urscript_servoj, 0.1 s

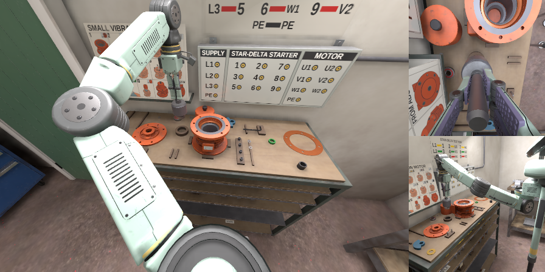R joints -58 114 75 66 72 113 73, 751 206 232, -1 0 -100, -100 -4 1, 19. Torso joints 618. Base. Head 9 43. Camera 239 13 492, 72 11 -69, 15 -99 0
servoj([-1.0175, 1.9907, 1.3052, 1.1596, 1.2609, 1.9703, 1.2728])
rq_move(216)
set_torso([0.618])
set_base([0.000, 0.000, 0.0000])
set_head([0.1527, 0.7541])

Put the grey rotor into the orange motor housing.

servoj([-1.0055, 2.0414, 1.2630, 1.1927, 1.2101, 2.0033, 1.1946])
rq_move(255)
